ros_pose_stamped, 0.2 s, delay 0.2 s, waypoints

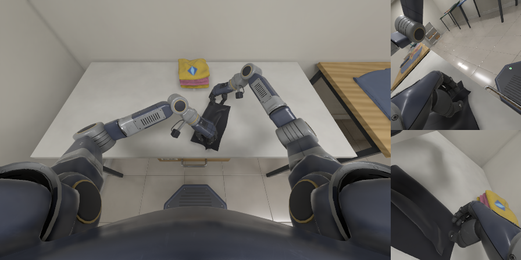R 602 -125 847, 0 0 -100, 27 96 0, 21, tips 15 29 124, 21 65 126, 4 65 126, -12 65 122, -27 68 109. L 367 -49 847, -2 -6 -100, 33 94 -6, 20, tips 15 -29 125, 21 -65 125, 4 -65 125, -13 -65 121, -28 -67 109. Base. Head 0 60. Camera 101 -1 1415, 50 0 -87, 0 -100 0
right_pose: {position: {x: 0.6022, y: -0.1251, z: 0.8473}, orientation: {x: 0.138, y: 0.990, z: 0.001, w: 0.002}}
right_gripper: {position: 0.0207}
right_thumb: {thumb_x: 0.0149, thumb_y: 0.0292, thumb_z: 0.1243}
right_index: {index_x: 0.0209, index_y: 0.0649, index_z: 0.1256}
right_middle: {middle_x: 0.0039, middle_y: 0.0648, middle_z: 0.1256}
right_ring: {ring_x: -0.0124, ring_y: 0.0653, ring_z: 0.1218}
right_little: {little_x: -0.0275, little_y: 0.0677, little_z: 0.1088}
left_pose: {position: {x: 0.3675, y: -0.0494, z: 0.8473}, orientation: {x: -0.169, y: -0.985, z: 0.031, w: 0.003}}
left_gripper: {position: 0.0204}
left_thumb: {thumb_x: 0.0149, thumb_y: -0.0293, thumb_z: 0.1246}
left_index: {index_x: 0.0209, index_y: -0.0646, index_z: 0.1255}
left_middle: {middle_x: 0.0041, middle_y: -0.0649, middle_z: 0.1254}
left_ring: {ring_x: -0.0127, ring_y: -0.0650, ring_z: 0.1215}
left_little: {little_x: -0.0276, little_y: -0.0673, little_z: 0.1094}
base: {forward: 0.0000, left: 0.0000, turn_left: 0.000}
head: {pan: -0.002, tilt: 1.048}

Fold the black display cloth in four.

right_pose: {position: {x: 0.6024, y: -0.1233, z: 0.8415}, orientation: {x: 0.137, y: 0.991, z: 0.001, w: 0.003}}
right_gripper: {position: 0.0202}
right_thumb: {thumb_x: 0.0151, thumb_y: 0.0292, thumb_z: 0.1244}
right_index: {index_x: 0.0209, index_y: 0.0644, index_z: 0.1260}
right_middle: {middle_x: 0.0039, middle_y: 0.0648, middle_z: 0.1261}
right_ring: {ring_x: -0.0124, ring_y: 0.0652, ring_z: 0.1219}
right_little: {little_x: -0.0274, little_y: 0.0675, little_z: 0.1088}
left_pose: {position: {x: 0.3675, y: -0.0466, z: 0.8408}, orientation: {x: -0.182, y: -0.983, z: 0.031, w: 0.004}}
left_gripper: {position: 0.0207}
left_thumb: {thumb_x: 0.0154, thumb_y: -0.0284, thumb_z: 0.1247}
left_index: {index_x: 0.0209, index_y: -0.0650, index_z: 0.1251}
left_middle: {middle_x: 0.0041, middle_y: -0.0656, middle_z: 0.1253}
left_ring: {ring_x: -0.0127, ring_y: -0.0649, ring_z: 0.1215}
left_little: {little_x: -0.0275, little_y: -0.0671, little_z: 0.1094}
base: {forward: 0.0004, left: 0.0001, turn_left: 0.000}
head: {pan: 0.000, tilt: 1.046}
